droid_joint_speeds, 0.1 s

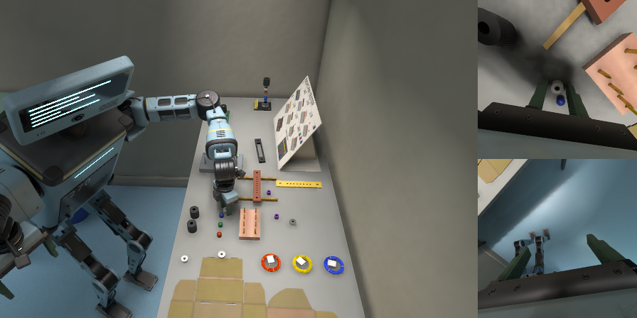R joints 33 116 23 125 126 -94 41, 341 -364 277, 0 0 -100, 0 -100 0, 110. L joints 126 38 -109 94 93 -75 113, 545 212 16, 0 1 -100, 85 -53 -1, 37. Torso joints 358. Base. Camera 968 -504 983, -35 68 -65, 89 45 0

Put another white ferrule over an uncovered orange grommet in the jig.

[0.00, 0.00, 0.00, 0.00, 0.00, 0.00, 0.00, 0.00, 0.00, 0.00, 0.00, 0.00, 0.00, 0.00, 0.00, 0.67, 0.000, 0.000, 0.000, 0.00]
